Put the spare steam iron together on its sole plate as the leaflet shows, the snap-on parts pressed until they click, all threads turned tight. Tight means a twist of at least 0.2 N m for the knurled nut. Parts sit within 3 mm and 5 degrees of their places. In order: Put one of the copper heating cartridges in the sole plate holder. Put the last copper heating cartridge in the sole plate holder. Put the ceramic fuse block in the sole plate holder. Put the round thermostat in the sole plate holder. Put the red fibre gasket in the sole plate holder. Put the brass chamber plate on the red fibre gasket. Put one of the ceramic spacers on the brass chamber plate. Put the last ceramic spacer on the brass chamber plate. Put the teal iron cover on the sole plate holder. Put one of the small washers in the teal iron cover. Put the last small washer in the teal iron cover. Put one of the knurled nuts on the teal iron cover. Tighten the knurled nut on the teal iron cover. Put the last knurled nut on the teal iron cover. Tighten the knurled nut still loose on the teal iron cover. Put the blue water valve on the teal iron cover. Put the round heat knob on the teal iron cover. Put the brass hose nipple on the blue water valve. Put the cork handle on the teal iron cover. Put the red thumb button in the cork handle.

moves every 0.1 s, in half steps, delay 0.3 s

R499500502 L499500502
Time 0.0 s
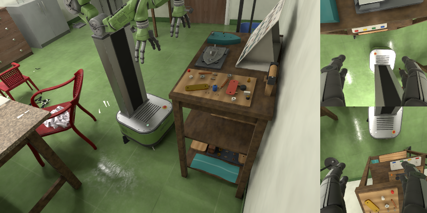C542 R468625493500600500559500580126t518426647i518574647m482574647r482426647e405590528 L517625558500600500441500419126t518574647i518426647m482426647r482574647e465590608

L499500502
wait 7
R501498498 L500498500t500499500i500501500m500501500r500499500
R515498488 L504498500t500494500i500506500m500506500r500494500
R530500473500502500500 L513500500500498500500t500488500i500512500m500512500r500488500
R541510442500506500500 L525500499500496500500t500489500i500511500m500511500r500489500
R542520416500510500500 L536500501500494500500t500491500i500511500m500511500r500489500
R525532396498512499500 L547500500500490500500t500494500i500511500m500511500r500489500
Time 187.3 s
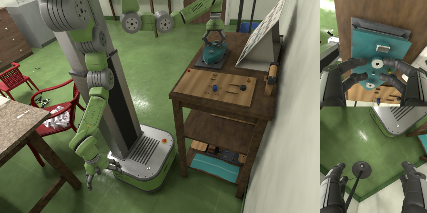C542 R411699359500600500590500543126t518426647i518574647m482574647r482426647e417619433 L561641521494597478596500472030t518526632i518480630m482480630r482520630e490594516

Lt500501500
L502502501t500502501
hold
L499498497
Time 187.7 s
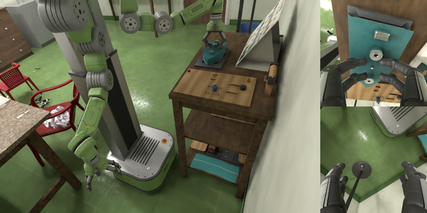C542 R410700358500600500590500543126t518426647i518574647m482574647r482426647e417619433 L561641517494597478596500472023t518518630i518479630m482480630r482520630e491594515

L511498492
L521500490
L513500509
L502500530i500501500
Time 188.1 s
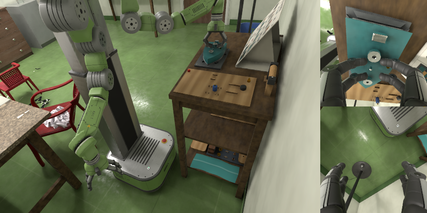C542 R410700358500600500590500543126t518426647i518574647m482574647r482426647e417619433 L562641517493597478596500472025t518520631i518479630m482480630r482520630e492594515

L511498544
L521498542i500505499
L492498532i500507498
L459500519i500508498
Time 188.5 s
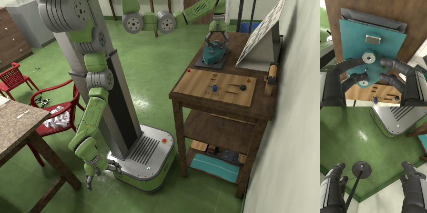C542 R410700358500600500590500543126t518426647i518574647m482574647r482426647e417619433 L564641519493597478596500472029t518520631i518475632m482480630r482520630e494594516

L462498491i500502499
L483496468i500499500
L482498457
L473500457
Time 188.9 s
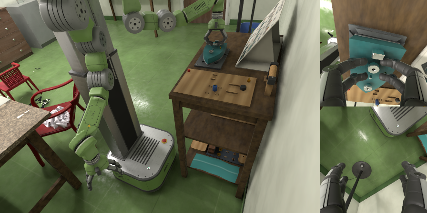C542 R411699359500600500590500543126t518426647i518574647m482574647r482426647e417619433 L563642526494597478596500472024t518520631i518480630m482480630r482520630e493593518

L501500467t500493497e500496491
L537498481
L534498509t500498499
L513500532t500501500
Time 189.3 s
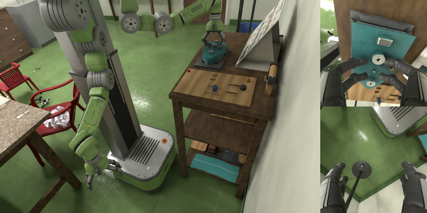C542 R411700358500600500590500543126t518426647i518574647m482574647r482426647e417619433 L559641519494597478596500472029t518525632i518480630m482480630r482520630e489595515

L514500543t500501501
L521498542
L500498530i500507498
L469500511i500507498
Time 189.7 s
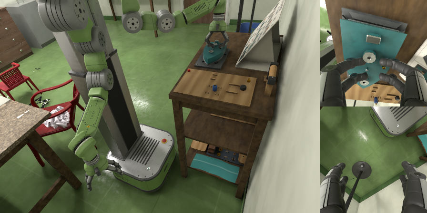C542 R410700358500600500590500543126t518426647i518574647m482574647r482426647e417618433 L564641518493597478596500472028t518519630i518476632m482480630r482520630e494593516

L458500476i500502499
L469496448
L494496452i500499500
L515500481t500496498
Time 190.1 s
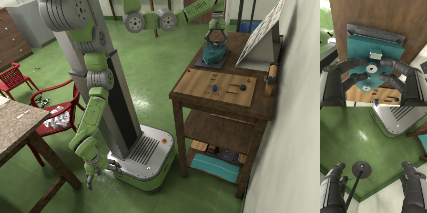C542 R411700359500600500590500543126t518426647i518574647m482574647r482426647e417618433 L563642524494597478596500472024t518520631i518481630m482480630r482520630e492593517

L525500522t500499499
L521500551
L502498548
L482498522i500504499
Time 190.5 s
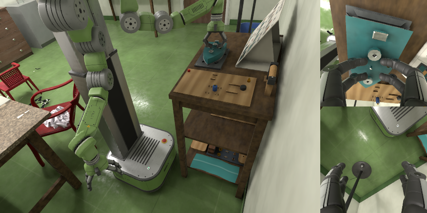C542 R410700358500600500590500543126t518426647i518574647m482574647r482426647e417618433 L563641517494597479596500472025t519520631i518480630m482480630r482520630e494593516

L469500477i500501500
L475496449
L493500449
L512500477
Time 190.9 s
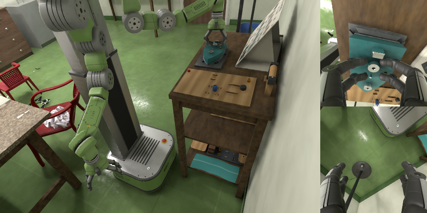C542 R411699358500600500590500543126t518426647i518574647m482574647r482426647e417618433 L563641525493597478596500472025t519520630i518479630m482480630r482520630e494592518

L526496520
L521500551
L501500550
L480498521i500504498
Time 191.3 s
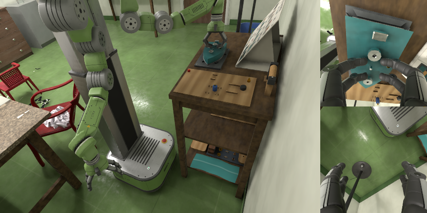C542 R410700358500600500590500543126t518426647i518574647m482574647r482426647e417618433 L562641517494597479596500472025t519520630i518480631m482480630r482520630e492594515

L471498478i500502499
L475496449i500501500
L494500447
L513500475
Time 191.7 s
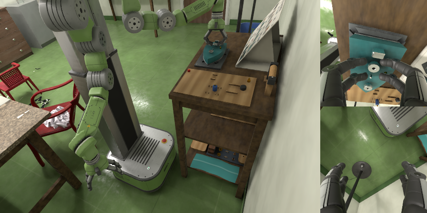C542 R411699359500600500590500543126t518426647i518574647m482574647r482426647e417618433 L563641525493597478596500472025t519520630i518479631m482480630r482520630e493593518

L524498519
L520500553
L501498550
L482498522
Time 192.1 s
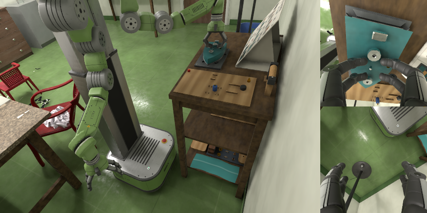C542 R410700358500600500590500543126t518426647i518574647m482574647r482426647e417618433 L562641517494597479596500472025t519520630i518480631m482480630r482520630e492594515

L471500478
L476496447
L493500449
L512500472
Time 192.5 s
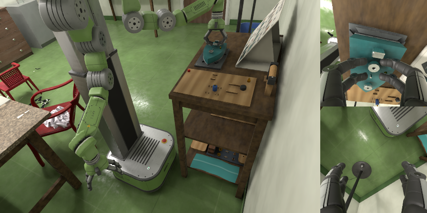C542 R411699359500600500590500543126t518426647i518574647m482574647r482426647e417618433 L563641525493597478596500472025t519520630i518479631m482480630r482520630e494593518

L515496492t500499500
hold
L499500502
hold
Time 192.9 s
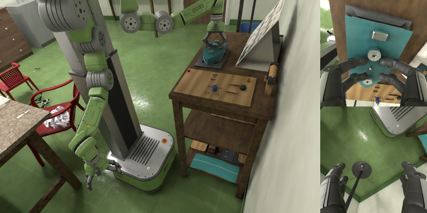C542 R410700358500600500590500543126t518426647i518574647m482574647r482426647e417618433 L562641517494597479596500472025t519520630i518480631m482480630r482520630e492594515

hold
hold
hold
L496498498
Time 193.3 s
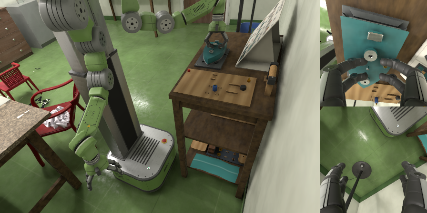C542 R410700358500600500590500543126t518426647i518574647m482574647r482426647e417618433 L563641517494597478596500472025t519520631i518480631m482480630r482520630e493594515

hold
hold
hold
L507498531
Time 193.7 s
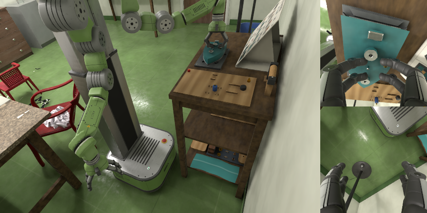C542 R410700358500600500590500543126t518426647i518574647m482574647r482426647e417618433 L563641516494597478596500472025t519520631i518480631m482480630r482520630e493594515

L514498555
L504498540
L490500511501498498500
L486500488500486496500
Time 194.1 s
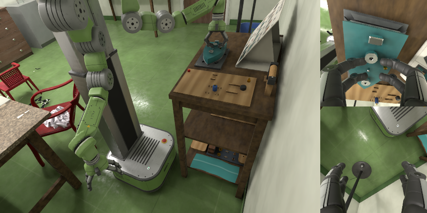C542 R410700358500600500590500543126t518426647i518574647m482574647r482426647e417618433 L564641520493597478596500472028t519520631i518477632m482480630r482520630e493593516

L492498480499472493500
L497498485498466495500
L501498494499464497500
L502500501499462497500
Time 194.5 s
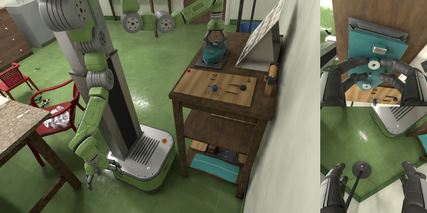C542 R411700358500600500590500543126t518426647i518574647m482574647r482426647e417618433 L563641522497597478598498479025t519520631i518480631m482480630r482520630e492594517

L504500502499462497500
L504498502499464497500
L502498501499464497500
L502498501501462498500
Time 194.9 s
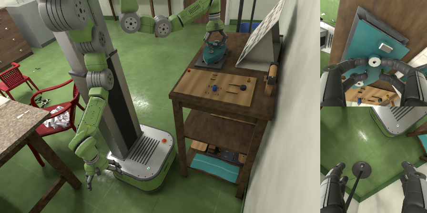C542 R411700358500600500590500543126t518426647i518574647m482574647r482426647e417618433 L564641521506597478600495505026t519521631i518480631m482480630r482520630e489599516

L503498499501464498500
L502498501501478498500
Lt500498499
L497498501
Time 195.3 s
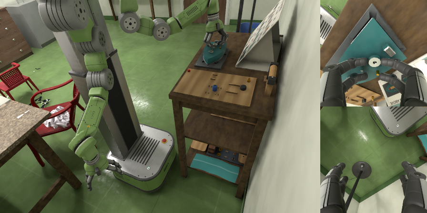C542 R410700358500600500590500543126t518426647i518574647m482574647r482426647e417618433 L565641521513597481594494532026t519521631i518480631m482480630r482520630e486603515

hold
Lt500499499i500503500m500503500r500497500
Li500505500m500505500r500495500
Li500505500
Lt500499500i500500499m500505500r500495500
Li500499499m500505500r500495500
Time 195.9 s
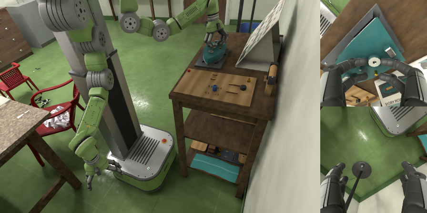C542 R410700358500600500590500543126t518426647i518574647m482574647r482426647e417618433 L566641521515597482592493538025t519521631i518480631m482480630r482520630e486604515

Lm500505500r500495500
Lt500494497i500509496m500506496r500494496
Lt500485492i500522488m500517488r500483488
Lt500477485i500531477m500525478r500475478
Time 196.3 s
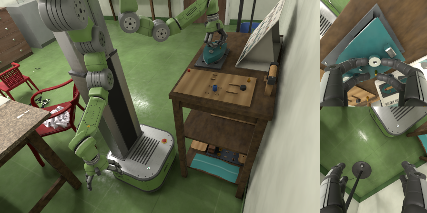C542 R410700358500600500590500543126t518426647i518574647m482574647r482426647e417618433 L566641521515597482592493538024t519521631i518481631m482487631r482513631e485604515

Lt500476484i500533475m500523481r500477481
L497498501t500474483i500535473m500524481r500475481
hold
hold
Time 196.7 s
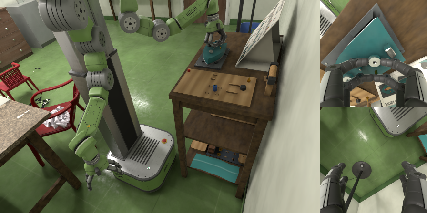C542 R410700358500600500590500543126t518426647i518574647m482574647r482426647e417618433 L566641521515597481592493538020t518519631i518483630m482495625r482505626e485604515

Lt500476483i500534475m500523482r500477482
Lt499478485i500532478m500521484r500480484
L497500501501504498500t500480487i500529481m500518487r500483487
L492502498501530498500t500483489i500526484m500515490r500485490
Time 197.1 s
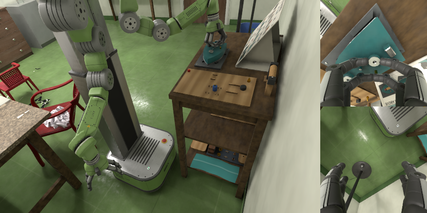C542 R410700358500600500590500543126t518426647i518574647m482574647r482426647e417618433 L566641521514597481592494538020t519518631i518483631m482494627r482505627e486604515

L488502498501556498500t499482488i500528482m500516489r500484489
L487502500498570499500t499483489i500526484m500515490r500485490
L486500502498574499500t500483490i500524485m500514491r500487490
L487500504501574498500t500482489i500527483m500516489r500484488
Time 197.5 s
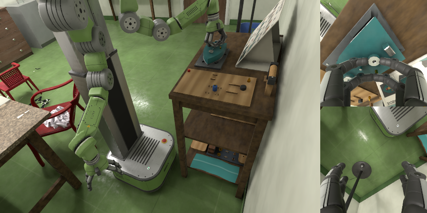C542 R410700358500600500590500543126t518426647i518574647m482574647r482426647e417618433 L565641521513597481595493530020t519518632i518483631m482494627r482505627e486603515

L488500505501574498500t500480487i500528480m500518486r500482486
L488500505501574498500t499479487i500530479m500520485r500481485
L489500508501574498500t498477485i500533475m500522482r500478482
L491500509498574499500t499476484i500534473m500524480r500477480
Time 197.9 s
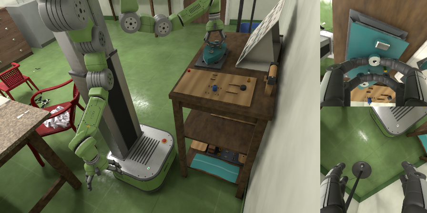C542 R410700358500600500590500543126t518426647i518574647m482574647r482426647e417618433 L563641520501597476597493478019t519519631i518483631m482494627r482505628e489597516

L492500507498568499500
L495500504499544497500t502475483i500535471m500525479r500476478
Li500536471m500525478r500475478
L499500502t501477483i500535473m500523481r500477480
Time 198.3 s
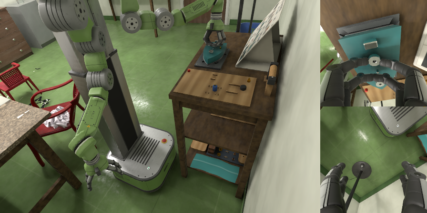C542 R410700358500600500590500543126t518426647i518574647m482574647r482426647e417618433 L560641522489597479573494432019t517518631i518483631m482494627r482505628e493590517

Lt503481485i500531478m500520485r500480484
L501500503498504499500t503485488i500526483m500515489r500485489
L500500504500520500500t503489491i500521488m500510493r500490493
L500498509500538500500t502484488i499527482m500517488r500483487
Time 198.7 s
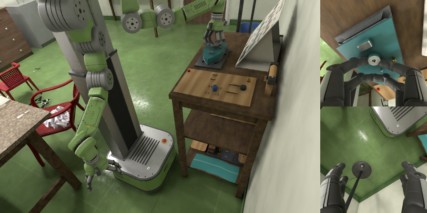C542 R410700358500600500590500543126t518426647i518574647m482574647r482426647e417618433 L559641522485597482558493419017t516516632i518483631m482495627r482505628e494587516

L502498510498548499500t500483489i499526483m500516488r500484488
L503498508499546497500t500483491i499525484m500516489
L503496506501530498500t500484491
hold
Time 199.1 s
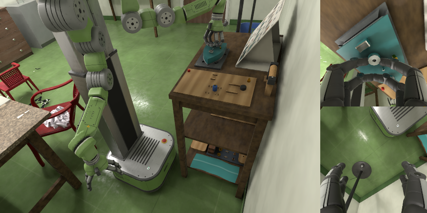C542 R410700358500600500590500543126t518426647i518574647m482574647r482426647e417618433 L558641523482597484546494411017t519517631i518484630m482495627r482505628e495586516

hold
hold
L502502501500500500500t500486491i499523485m500515489r500485489
hold
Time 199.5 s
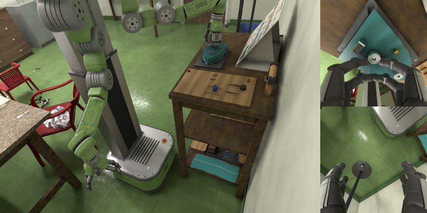C542 R410700358500600500590500544126t518426647i518574647m482574647r482426647e417618433 L557641524480597488525493403014t519516631i518485630m482495627r482505628e495583516

L506500501
Li499520488
Lt500488493i499519489m500514491r500486490
L512496502500498500500t500494497i500509496m500507496r500493496
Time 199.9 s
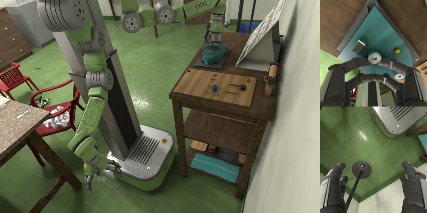C542 R410700358500600500590500543126t518426647i518574647m482574647r482426647e417618433 L556642524480597488525493403012t518515630i518488629m482495627r482505628e494584516

L517494502500496500500t500501500i500501500m500501500r500499500
L517494502499494497500i500500499m500498500r500502500
L513496500499492497500t500501499i500500499m500497500r500503500
L510498498500476500500t500501498i500501498m500497499r500503499
L509498496500452500500t500502498i500501498m500496500r500504500
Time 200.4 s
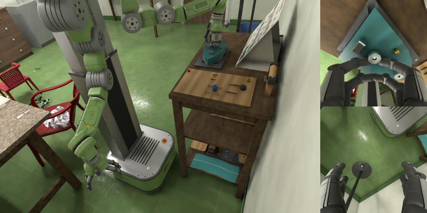C542 R410700358500600500590500543126t518426647i518574647m482574647r482426647e417618433 L557641524479597488526493404015t518516631i518485630m482494628r482506628e495583516

L508498493500436500500t500505500i500496498m500489501r500512501
L505498491500432500500t500505500i500495499m500489502r500511502
L505498491500434500500t500503500i500495500m500491502r500509502
L504498493498434499500t500498500i500499501m500496502
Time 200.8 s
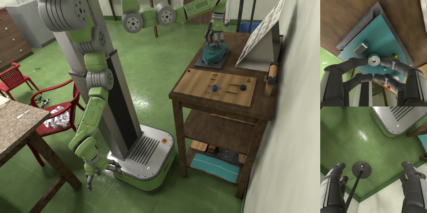C542 R410700358500600500590500543126t518426647i518574647m482574647r482426647e417618433 L559641523483597484543493410023t518520630i518481631m482491627r482509628e495585516

L505498496500434500500i500502501
L505498496500436500500
L505500496500454500500
hold
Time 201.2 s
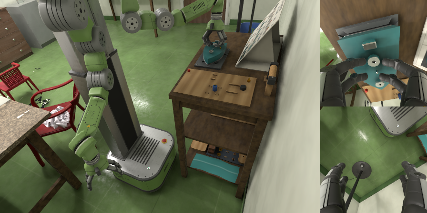C542 R410700358500600500590500543126t518426647i518574647m482574647r482426647e417618433 L561641521492597478580493441031t518524630i518477630m482480630r482520630e492592517

L500498500500496500500
hold
Lt500499500i500501500m500501500r500499500
Lt500495500i500505500m500505500r500495500
